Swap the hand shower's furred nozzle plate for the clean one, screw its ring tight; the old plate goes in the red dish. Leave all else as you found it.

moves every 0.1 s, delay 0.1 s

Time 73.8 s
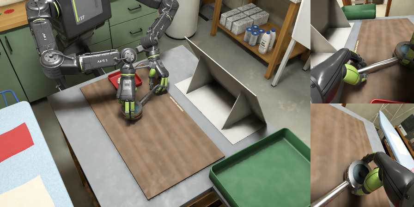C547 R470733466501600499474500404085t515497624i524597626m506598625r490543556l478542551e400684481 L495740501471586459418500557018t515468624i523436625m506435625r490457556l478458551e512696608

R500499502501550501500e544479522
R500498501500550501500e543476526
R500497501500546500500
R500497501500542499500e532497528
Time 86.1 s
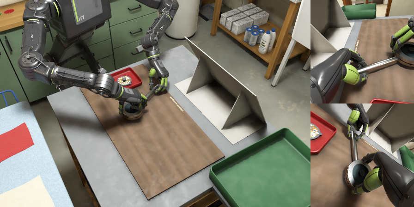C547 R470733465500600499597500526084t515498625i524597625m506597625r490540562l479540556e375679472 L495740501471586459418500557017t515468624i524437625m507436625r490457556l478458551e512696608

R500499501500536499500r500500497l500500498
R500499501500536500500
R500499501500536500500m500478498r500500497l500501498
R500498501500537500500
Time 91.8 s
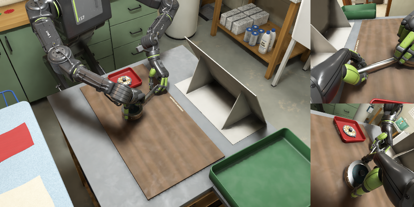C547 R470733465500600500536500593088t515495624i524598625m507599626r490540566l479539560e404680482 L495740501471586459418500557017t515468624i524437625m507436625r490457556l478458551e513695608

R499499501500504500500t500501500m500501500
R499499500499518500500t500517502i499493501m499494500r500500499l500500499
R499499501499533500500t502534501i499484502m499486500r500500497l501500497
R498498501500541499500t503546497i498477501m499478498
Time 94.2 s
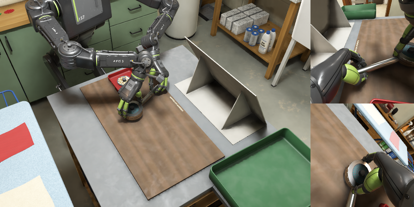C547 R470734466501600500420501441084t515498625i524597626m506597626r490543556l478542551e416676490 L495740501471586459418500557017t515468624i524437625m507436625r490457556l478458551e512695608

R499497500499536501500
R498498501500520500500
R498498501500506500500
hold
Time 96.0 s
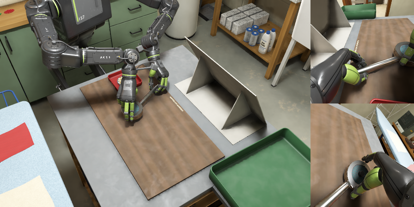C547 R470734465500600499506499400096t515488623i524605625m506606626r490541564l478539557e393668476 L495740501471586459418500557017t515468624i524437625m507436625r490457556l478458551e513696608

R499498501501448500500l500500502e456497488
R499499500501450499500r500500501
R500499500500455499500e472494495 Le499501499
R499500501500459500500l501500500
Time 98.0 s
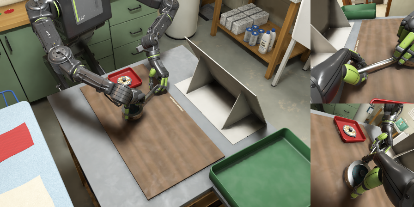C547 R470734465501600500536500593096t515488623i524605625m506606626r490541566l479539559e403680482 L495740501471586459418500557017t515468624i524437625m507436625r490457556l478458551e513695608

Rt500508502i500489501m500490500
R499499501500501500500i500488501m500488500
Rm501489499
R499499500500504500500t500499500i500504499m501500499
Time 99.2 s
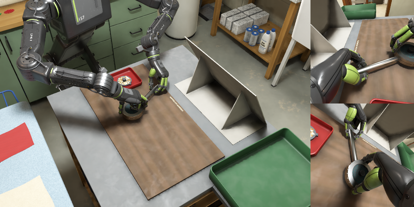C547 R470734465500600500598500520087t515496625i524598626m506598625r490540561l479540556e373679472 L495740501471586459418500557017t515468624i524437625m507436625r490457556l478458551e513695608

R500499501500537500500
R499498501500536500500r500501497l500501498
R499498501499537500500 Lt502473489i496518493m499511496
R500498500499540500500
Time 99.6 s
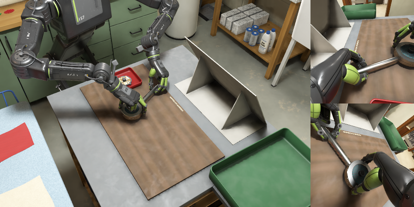C547 R470734465500600500591500459086t515495625i524597626m506597625r491541558l479540553e372677472 L495740501471586459418499557017t515468624i524438625m507436625r490457556l478458551e513695608

R501498500500543499500r499501498l500501498
R501498500500547499500e531504505
R500498500499551500500
R500497501499553500500e544503511
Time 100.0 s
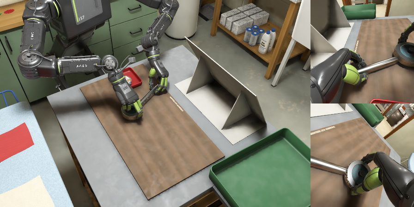C547 R470734465500600500543500410086t516495625i524596626m506596626r490542556l478541551e384679474 L494740501471586459418500557017t515468624i523437625m506436625r490457556l478458551e512695608

R500498501500553500500
R500498501500553500500
R500498501500551500500t504513502i499496500m499495500r500501500
R500498501500533501500t509513503e530502516
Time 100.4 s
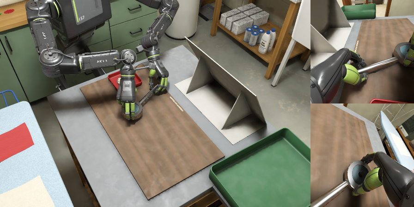C547 R470734465501600500475500403086t509495624i525595626m507596625r490542556l478541551e402682481 L495740501471586459418500557017t515468624i523437625m506436625r490457556l478458551e513695608

R500498501500513501500t512513503
hold
hold
Rt510516503i498495501m499491500
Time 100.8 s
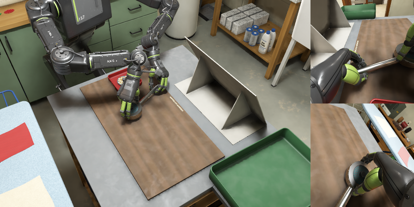C547 R470734465500600500457500410087t512494625i525595626m506597626r490543556l478541551e405682483 L494740501471586459418500557017t515468624i523437625m506436625r490457556l478458551e513695608

R500499500500502500500t506524503i498491502m499488500
R499499500500505500500t505525503i498490502m499487500
R499499501499508500500t505526502i498489501m499486499e509497504
R499499501499509500500
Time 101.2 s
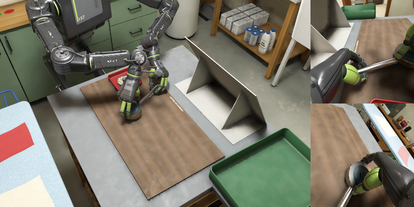C547 R470734465501600500453501412085t514496625i524594627m506597626r490543556l478541551e406681484 L494740501471586459418500557017t514468624i523437625m506436625r490457556l478458551e513695608

R499499500500509500500t509526502e509494504
R500499500500507501500m499485499
hold
hold
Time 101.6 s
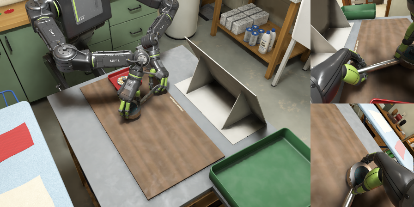C547 R470734465500600500445500416083t514497625i524593626m505597626r490543556l478541551e408680485 L494740501471586459418500557017t514468624i523438625m506436625r490457556l478458551e513695608

Rt506519502i499493500m500489500 Lt502480493i499514495m499509497
R499499500499501500500t502506501i500498500m500496500e503496501 Lt501493498i500505499m500503499
R499499500499500500500t500499500i500501500m500501500e502493500 L500501501500500499500t500501500i500499500m500499500
R500497501t500497500i500503501m500503500e501492500 L500499501t500503500i499497500m500497500
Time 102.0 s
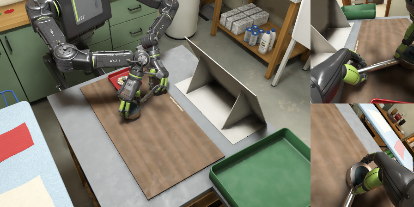C547 R470734465500600500445500416085t514495625i524593626m506597626r490543556l478541551e408678484 L494740501471586459418500557018t514469624i524437625m506435626r490457556l478458551e513695608

R500487501t500497499i500505500m500505500e502487500 L500491501t500504500i499495500m500494500
R499475501500499500500t501495499i500508499m500509500r500500503l500500503e499479498 L500480501501501499500t500518500i500482500m500483500r500502504l500502504
R496461501500491500500t501495499i500508498r500499504l500499503e492463494 L499464500503502497500t501526500i500475500m500476499r500501504l500501503e502490497
R491452502500482501500t501496499m501504499r500498507l501498506e481452491 L498455501506502495500t501521500i500480500m500482500r500502507l501502506e505470489
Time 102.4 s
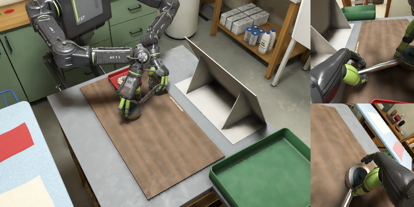C547 R470726465501600500447500415096t515491624i524601626m506604626r490542558l478541552e406668482 L495734502472587460419500558040t514479624i523426625m506424626r490458558l478459552e513692608

R481450503500477501500i500503499r500499504l500499504e467457487 L496451505507503493500i500490500e507457488
R471455504501475500500r500501504l500500503e455470484 L496450511508504491500r500500504l500500503
R465466505501477500500r500500502l500500502e450480485 L494456520509505492500r500500502l500500502
R463476506500480500500r500500502 L493463528509505492500r500500502l500500502
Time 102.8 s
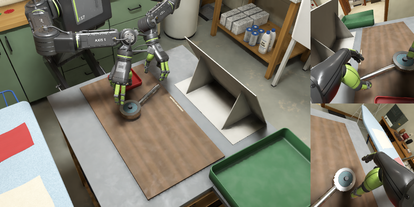C547 R461706467500600500480500402096t515488623i524605625m506606625r490542563l478540557e388653476 L494714505480594471422502562070t515496624i523411625m506410626r490459564l478460557e516675605

R470485506500484501500i500501500 L493473533508505493500
R480490505500489501500r500499501l500500501 L494481532507504494500r500500502
R490495503500495501500r500499501 L496488526505503496500l501500501
L497493518504502497500
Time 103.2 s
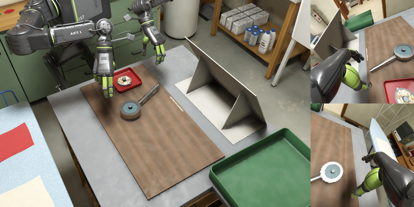C547 R449700468500600499501499400096t515488623i524606624m506606625r490541565l478540559e375651473 L491703519488598483426503567071t515496624i523411625m506410626r490459566l478461559e518668610

R500500501501500500500r500500501 L499496510
Rl501499501
L499499501
hold
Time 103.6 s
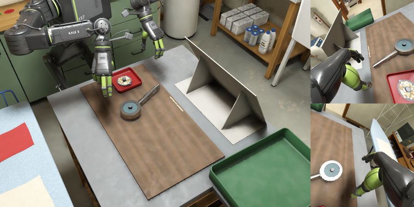C547 R449701469500600500502500400096t515488623i524606624m506606625r490540566l479539560e375651473 L491702522490598486427502568071t515496624i523411625m506410626r490459566l479461560e518667611

hold
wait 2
R501499501 L499500500
hold
hold
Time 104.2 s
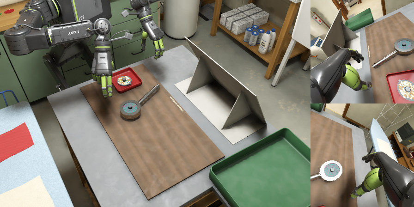C547 R449701469500600500501500400096t515488623i524606624m506606625r490540566l479539560e375651473 L490702522490598486427502568071t515496624i523411625m506410626r490459566l479461560e518667610

hold
hold
hold
hold
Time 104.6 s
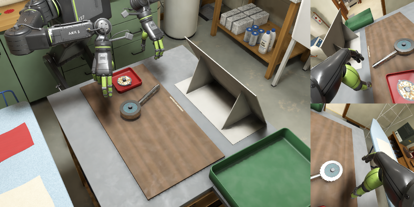C547 R449701469500600500501500400096t515488623i524606624m506606625r490540566l479539560e375651473 L490702522490598486427502568071t515496624i523411625m506410626r490459566l479461560e518667610

hold
hold
hold
hold
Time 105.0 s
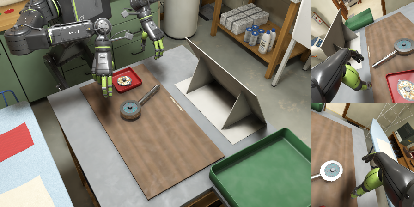C547 R449701469500600500501500400096t515488623i524606624m506606625r490540566l479539560e375651473 L490702522490598486427502568071t515496624i523411625m506410626r490459566l479461560e518667610

done
